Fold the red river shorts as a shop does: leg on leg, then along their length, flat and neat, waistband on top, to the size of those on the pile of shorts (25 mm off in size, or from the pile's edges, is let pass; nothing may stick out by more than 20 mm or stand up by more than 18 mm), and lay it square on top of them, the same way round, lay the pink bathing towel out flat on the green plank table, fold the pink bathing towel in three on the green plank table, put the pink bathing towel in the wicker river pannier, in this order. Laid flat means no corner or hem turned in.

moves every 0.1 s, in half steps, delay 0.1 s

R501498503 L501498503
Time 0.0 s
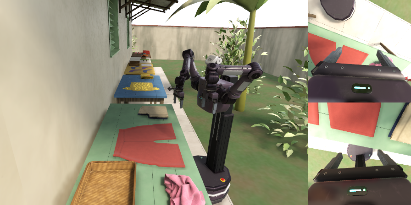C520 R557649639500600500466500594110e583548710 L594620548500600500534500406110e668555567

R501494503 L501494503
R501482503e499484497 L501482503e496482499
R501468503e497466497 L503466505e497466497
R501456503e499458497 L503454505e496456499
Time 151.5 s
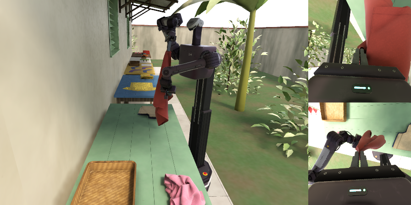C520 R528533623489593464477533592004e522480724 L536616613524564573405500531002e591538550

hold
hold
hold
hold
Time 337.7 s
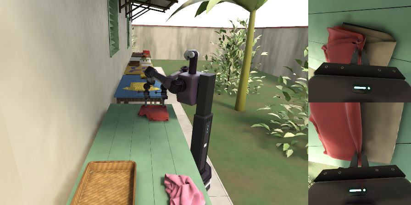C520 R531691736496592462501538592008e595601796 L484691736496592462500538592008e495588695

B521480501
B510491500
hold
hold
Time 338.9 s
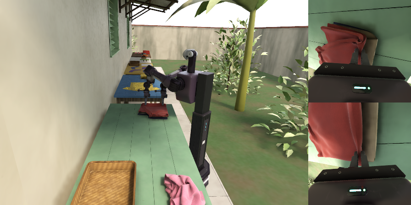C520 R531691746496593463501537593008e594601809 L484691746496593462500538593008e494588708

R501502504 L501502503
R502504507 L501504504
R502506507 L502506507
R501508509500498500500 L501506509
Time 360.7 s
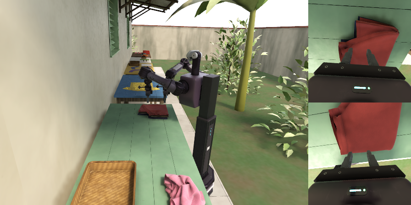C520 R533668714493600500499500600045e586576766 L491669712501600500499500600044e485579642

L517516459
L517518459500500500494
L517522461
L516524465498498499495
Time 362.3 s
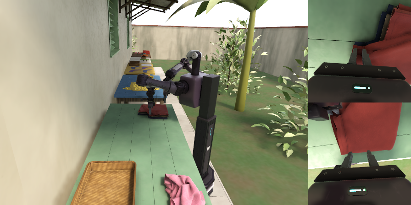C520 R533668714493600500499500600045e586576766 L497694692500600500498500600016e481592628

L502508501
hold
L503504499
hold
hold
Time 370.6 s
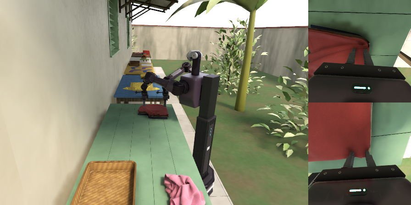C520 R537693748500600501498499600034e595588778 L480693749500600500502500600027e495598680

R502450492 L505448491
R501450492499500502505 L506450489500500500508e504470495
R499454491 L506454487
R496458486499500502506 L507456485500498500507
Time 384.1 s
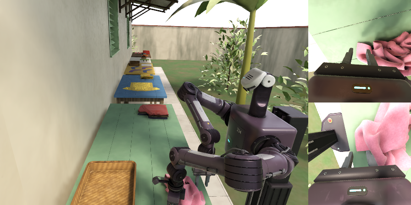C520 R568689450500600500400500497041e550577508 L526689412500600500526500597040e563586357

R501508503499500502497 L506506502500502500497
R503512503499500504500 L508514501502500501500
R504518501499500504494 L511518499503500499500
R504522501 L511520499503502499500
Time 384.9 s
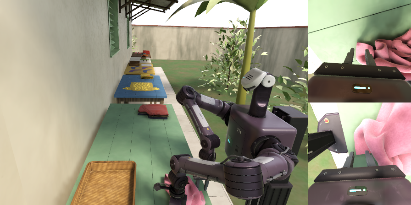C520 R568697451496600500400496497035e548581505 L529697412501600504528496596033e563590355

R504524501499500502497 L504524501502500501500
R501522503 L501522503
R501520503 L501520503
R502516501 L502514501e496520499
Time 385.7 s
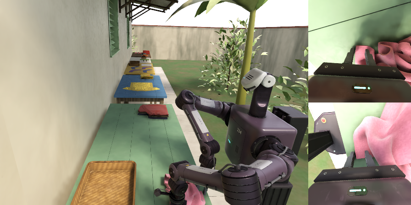C520 R568704451494600500400494497032e547587501 L529704412501600506528494596033e562597354

hold
hold
hold
hold
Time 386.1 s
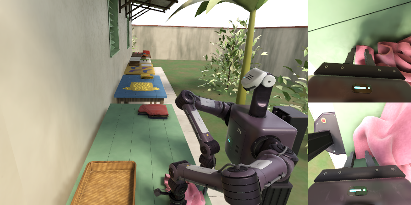C520 R568704451494600500400494497032e547587501 L529704412502600505528494596031e562597354

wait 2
R504502501500500500495 L502504501499500502495
hold
L502502501
L502502501498500499500
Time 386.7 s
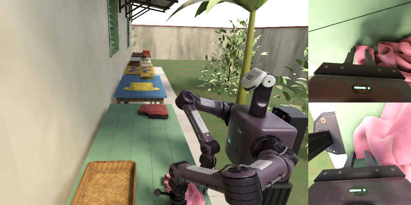C520 R568704451494600500400494497032e547587501 L529704412501600506528494596031e562597354

hold
hold
R503502503501500498495 L503502499498500499495
hold
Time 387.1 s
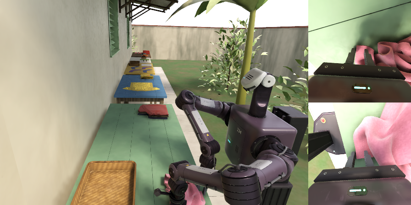C520 R568704451494600500400494497027e547587501 L529704412501600506528494596027e562597354

L502504501
R502502501501500498493 L502504501499500502493
hold
hold
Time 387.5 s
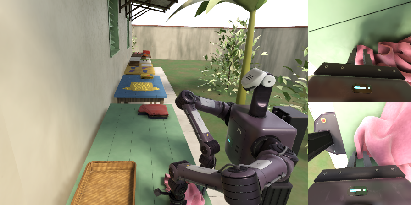C520 R568704451495600500400495497019e547587501 L529704412501600505528494596020e562597354

R501504503500498500491
R501504503500498500494 L504504501498500499492
hold
hold
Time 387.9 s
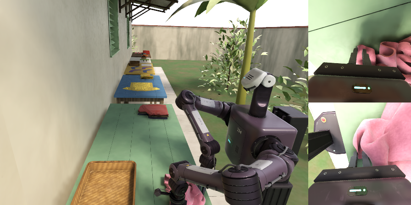C520 R568704451495600500400495497013e547587501 L529704412501600505528495596015e562597354

hold
R501504503498500499494 L503504503500500500494
hold
hold
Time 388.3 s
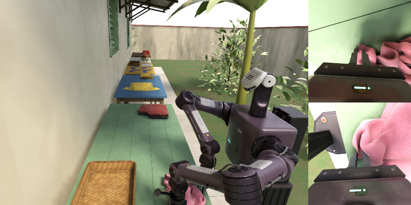C520 R568704451495600500400495497015e547587501 L529704412501600505528495596012e562597354

R501504503500500500504
hold
hold
R501504503501500498490 L503504503501500498494
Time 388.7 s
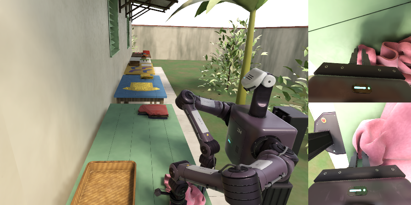C520 R568704451494600499400494497013e547587502 L529704412501600505528495596012e562597354

R501504503501500498494
hold
hold
L501504503
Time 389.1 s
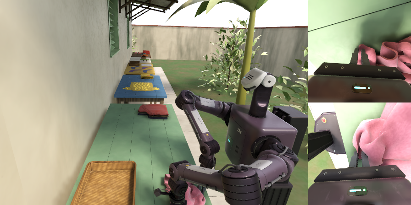C520 R568704450495600500400495497010e547587502 L529704412502600505528494596009e562597354

hold
R503504503500500500495
hold
hold
hold
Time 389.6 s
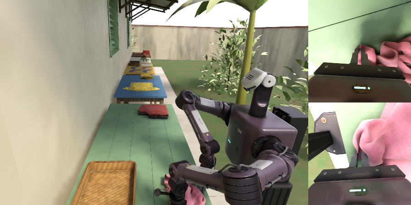C520 R568704450494600499400494497010e547587502 L529704412502600505528494596009e562597354

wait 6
R503502503 L501502503
R501496503 L501498503
R501490504e504488501 L503490503
R501484504 L503484505
R499480502 L503480505
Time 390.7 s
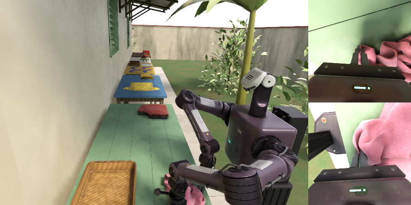C520 R568703451495600500400495497005e547585502 L529703412502600505528494596005e563596354

R499478502 L503478503
R500478500500500500490 L503476503
R498480499 L503478503
R499484502 L503484503
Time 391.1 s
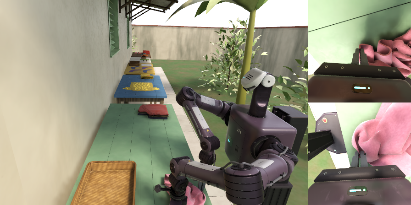C520 R567698451495600500400495497005e548582504 L530698413502600505528494596004e564594353

R501488503 L503490503
L501494503
hold
hold
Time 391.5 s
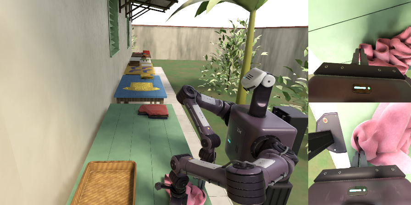C520 R567695451495600500400495497004e548581505 L530696413502600505528494596004e564593353

hold
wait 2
R499492504 L504490501497496501500
R496482505 L504480501497490501500
R491470510 L505466504497484501500
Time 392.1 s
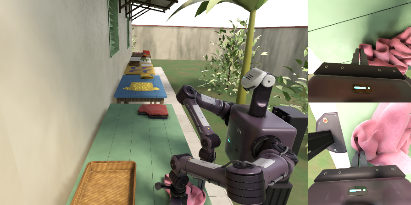C520 R567695451495600500400495497004e549580505 L530695413501600505527495596004e564593353

R487460513499500502500 L507456504498478499500
R487456515 L507450504496474499500
R486454517e517468533 L507450504496472501500
R484454518 L507452504496472501500
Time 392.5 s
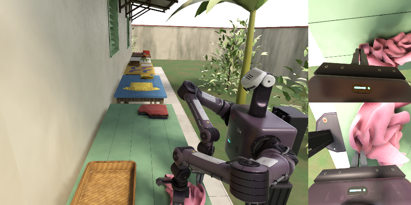C520 R564687453494600499400494497004e550575512 L531686413501600503511497599004e566589352

R485456520501500503500 L510454501496472501500e507476504
R485460520 L510458501497470501500e511468506
R485462520 L512462502499468502500e513466504
R486464525499500502500 L512466502499468502500e512476502
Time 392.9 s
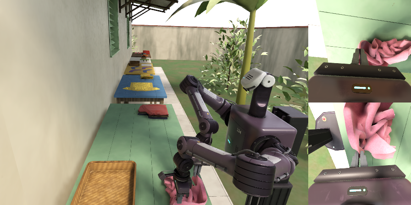C520 R560677457493600500400493497004e555569519 L532676413499600501488499599004e568584352

R487466527 L512466502499466502500e513478500
R489468528 L512468502501466503500e514476502
R488468530 L514470502501466503500e513482498
R488470532501500503500 L514472502501466503500e512488495
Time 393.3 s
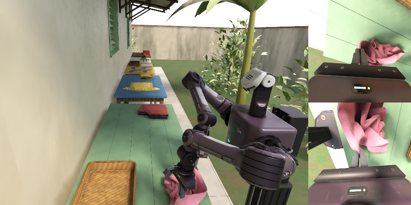C520 R557670462492600499400492497004e559565529 L535669413497600501463498593004e572578352

R488470532 L514472502501466503500e515482499
R488470532499500502500 L515472501501466503500e518474502
R489472532499500502500 L516474501501466503500e515480501
R489472532 L514474502501466503500e511488499
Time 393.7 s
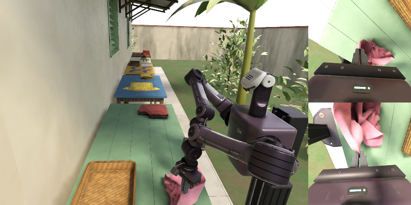C520 R553663469491600499400491497004e564562538 L538663413495600501440496580004e576573351

R488472530501500503500 L514474502501466503500e514484502
R489472528 L513472500501466503500e518478504
R489470528501500504500 L513472500501466504500e517482499
R489470528 L512472502503466505500e515492494
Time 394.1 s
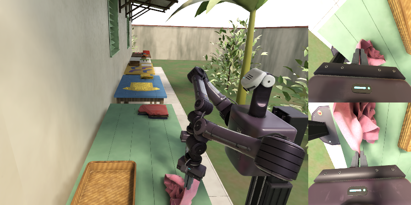C520 R550657476490599500401490497004e570561545 L540657414493600500421494561004e580569351

R489472528501500504500 L512472502504466506500e515494492
R489472528501500504500 L510472501504466506500e520486496
R491472527501500504500 L510472501504468506500e525478502
R491472527501500504500 L512472502503468505500e519484500
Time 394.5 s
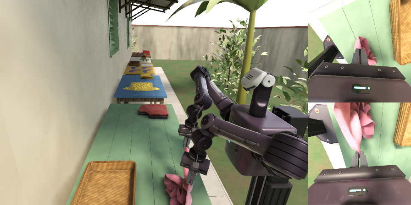C520 R547650482487599500401487497004e576560552 L542651414488599501408489537004e585567349

R491474527501500504500 L512472502503466503500e513492498
R490476524499500504500 L508474501503468503500e509494497
R491478522499500504500 L508476501503472505500e509494499
R494482517 L508484501503478503500e507496498
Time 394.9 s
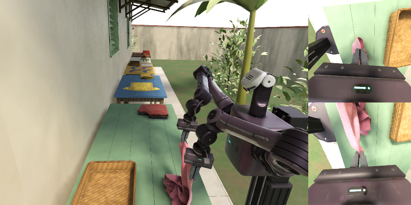C520 R545645488484599499401484497004e581561557 L544645414485599500402485512004e589564349

R499488510501500503500 L504488499501486503500
R501494504 L503494499
L503498499500498500500
hold
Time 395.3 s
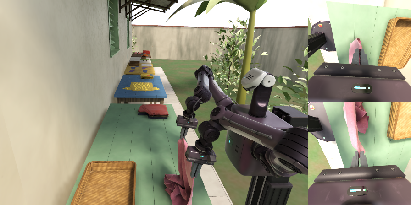C520 R544642490483598500402483497004e583561559 L545642414483598499402483501004e590564349

hold
R502498501
hold
hold
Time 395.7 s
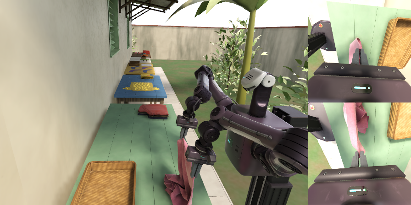C520 R544642490483598500402483497004e583561559 L545642414483599499401483500004e590564349

hold
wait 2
R502498501 L502498501
R502492501e498494499 L502492501e498494499
R502482501e498484499 L504482501e498484499
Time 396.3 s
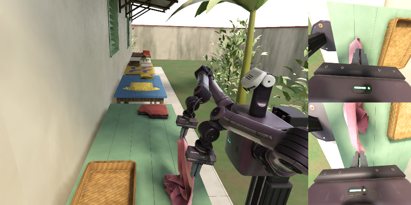C520 R544642490483598500402483497004e583561559 L545642414483599499401483500004e590564349

R502472501e498472499 L504472501e498474499
R503464499e498464499 L502464501e497464501
R503458499e498460499 L502458501e499460502
R502450501e502460501 L502450501e502458501
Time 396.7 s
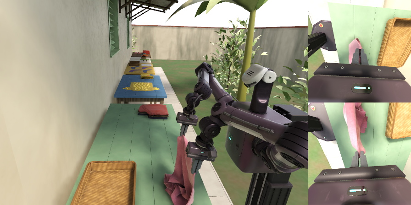C520 R544636490483598500402483497004e584555559 L545636414483599499401483500004e590558349

R502454501e500462500 L502454501e500462500
R504460501e498462499 L502460501e498464499
R504462501e498462499 L503462499e498462499
R502460501e498460499 L503460499e498460499
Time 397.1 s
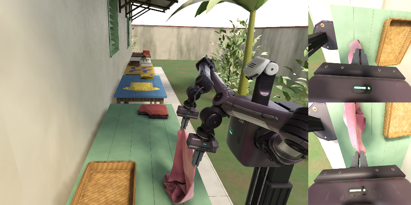C520 R544626491483598500402483497004e584547559 L545626414483599499401483500004e591549349

R503458499e498460499 L502458501e497460501
R503460499e498462499 L502460501e497462501
R502464501e498464499 L504462501e498464499
R502464501e498464499 L504464501e498464499
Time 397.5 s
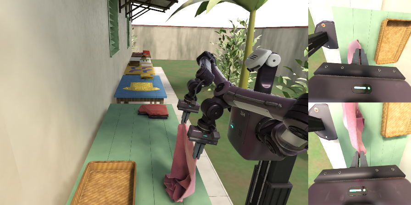C520 R544617490483598500402483497004e584538559 L545617414483599499401483500004e591540349

R502462501e498464499 L502464501e498462499
R503462499e498462499 L503462499e497462501
R504464499e496462499 L503462499e498462499
R504460501e498462499 L502460501e498462499
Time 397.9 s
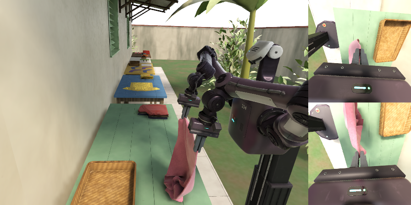C520 R544609490483598500402483497004e584529559 L545609414483599499401483500004e591532349

R502460501e498464499 L502462501e497462501
R502464501e496464499 L504464501e497464501
R502462501e498464499 L504462501e497464501
R502460501e498464499 L502460501e498464499
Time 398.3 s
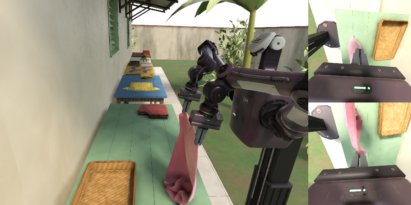C520 R544601490483598500402483497004e584521559 L545601414483599499401483500004e591524349

R503462499e498462499 L502462501e498462499
R504462499e498462499 L503462499e498462499
R504462501e498462499 L503462499e498462499
R502462501e498462499 L504462501e497462501
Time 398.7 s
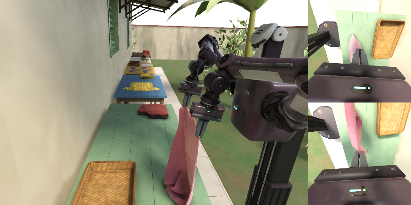C520 R544592490483598500402483497004e584513559 L545593414483599499401483500004e591515349

R502462501e496462499 L504462501e497462501
R502464501e496464499 L502464501e496462501
R503472499e494466500 L502472501e494466500
R504482499e494476500 L504482501e494476500
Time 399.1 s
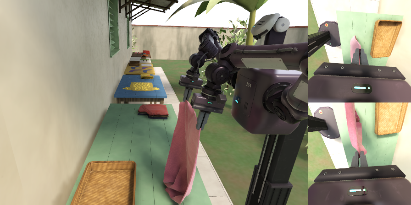C520 R544584491483598500402483497004e584504559 L545584414483599499401483500004e591507349

Re496490499 Le496490499
R502496501
hold
L502496501
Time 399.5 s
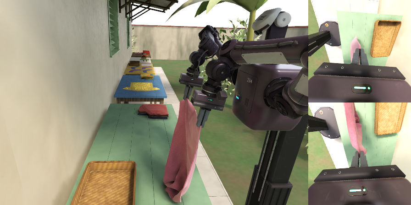C520 R544582490483599500402483497004e583501559 L545583414483599499401483500004e590504349

hold
hold
hold
hold
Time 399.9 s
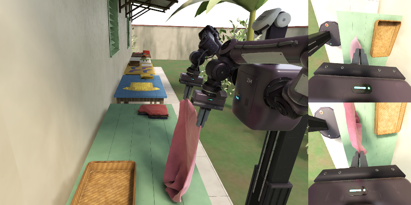C520 R544582490483598500402483497004e583501559 L545582414483599499401483500004e590504349

hold
hold
hold
hold
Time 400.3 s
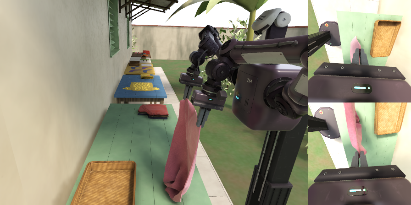C520 R544582490483598500402483497004e583501559 L545582414483599499401483500004e590504349

hold
hold
R499492502499500504500 L500490500501500504500
R496482501498500506500 L496482499500500506500
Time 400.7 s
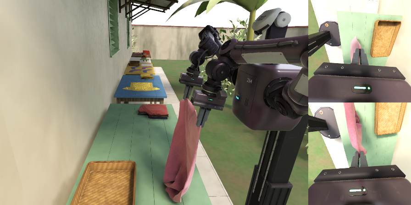C520 R544582490483598500402483497004e583501559 L545582414483599499401483500004e590504349

R491472501499500510500 L492472498501498511500
R485462501499500516500 L488462498501498515500
R483456501500500519500 L485454499500498519500
R480452502500502519500 L484452499500498519500
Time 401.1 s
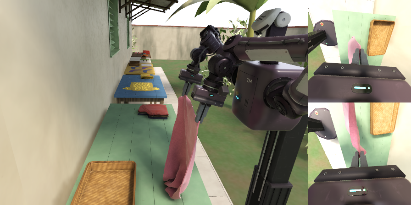C520 R541577491475597499403475497004e586501560 L543577414475597500403475499004e593503347

R478450503500502519500e521486501 L482452498500498519500e518486502
R479452501499500521500e521488501 L482452498500498519500
R480452502499500521500e518492502 L482450498500498519500
R480450502499500521500e516494501 L482450498500498519500
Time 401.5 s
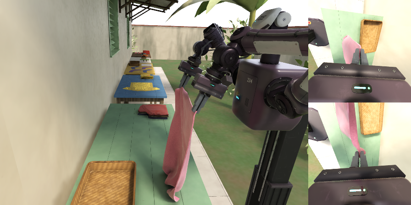C520 R536566491461592499408461498004e591498561 L538566413461592500408461498004e598501347

R480450502500500519500e515494501 L481450500498500518500
R480452502500500519500e515494501 L481450500498500520500
R480450504499500521500e515494501 L481450500499498521500
R482450503500500519500e512494502 L484452499500500519500
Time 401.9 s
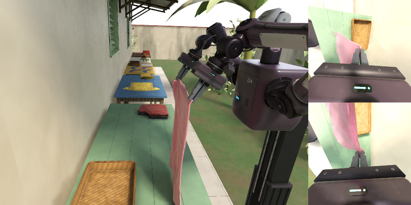C520 R531555491448586498415448498004e595497561 L533555413448585499415448498004e601499348

R482450503498500518500e511496499 L484452499500500519500
R480450502500502519500e511494499 L482450498500500519500
R482452503500500519500e509496499 L482452498498500518500
R485458501499500516500e508498501 L484458499499500516500
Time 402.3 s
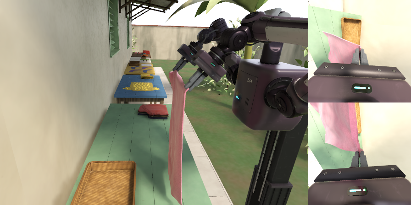C520 R526544492437577498423437498004e598495561 L529544413436577499423436497004e604498348

R489468503500500513500 L489468501500500513500
R495480503501500509500 L496478501499500508500
R500488500 L498488499
R503494499499500502500
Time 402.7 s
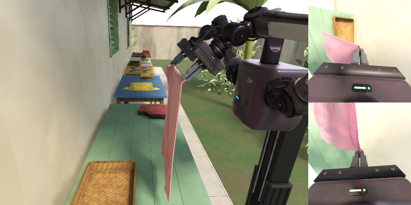C520 R523537492430571498429430498004e599495561 L525537413429571499429429498004e605497348

R502498501
hold
hold
hold
